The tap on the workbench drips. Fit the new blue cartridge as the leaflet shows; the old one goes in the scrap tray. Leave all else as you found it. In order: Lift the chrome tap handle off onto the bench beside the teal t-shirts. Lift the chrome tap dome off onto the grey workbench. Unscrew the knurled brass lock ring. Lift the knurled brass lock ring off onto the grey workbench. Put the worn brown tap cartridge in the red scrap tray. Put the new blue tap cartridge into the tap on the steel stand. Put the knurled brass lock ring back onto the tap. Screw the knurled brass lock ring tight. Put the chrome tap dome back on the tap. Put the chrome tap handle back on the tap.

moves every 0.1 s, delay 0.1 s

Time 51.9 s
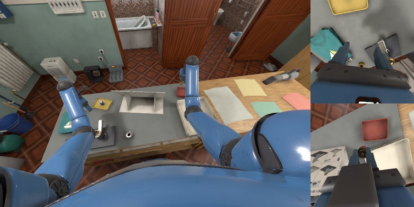C556 R558651412501594534600500497023e554626318 L371670354500600500585500448068e413628288

R499518500e500520501 L499519500e500520500
R500519500e500520501 L500519500e500521500
R501520500e500521500 L500520500e500521500
R501521500e500521500 L500521499e500521500
R500521500e500521500 L500521499e500521500
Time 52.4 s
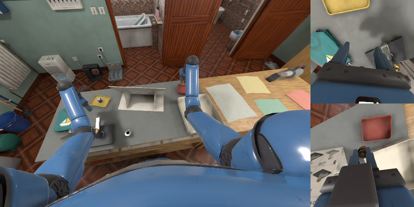C556 R558650412501594534600500497023e554626318 L371670355500600500585500448068e413628289

R499520499e500521500 L500520499e500521500
R499519499e500521500 L500520500e500520500
R500519500e500520500 L500519500e500520500
R501519500e500520500 L500518500e500520500
R501519500e500520500 L500519500e500520500
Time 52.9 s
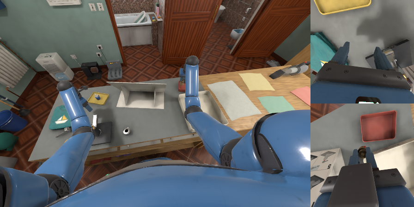C556 R558650412501594534600500497023e555626318 L371670355500600500585500448068e413628289

R500519499e500520500 L500520500e500520500
R500518499e500520500 L500519499e500520500
R500518500e500520500 L500518499e500520500
R500516500e500519501 L500516500e500520501
R500512500e500516502 L500512500e500517501
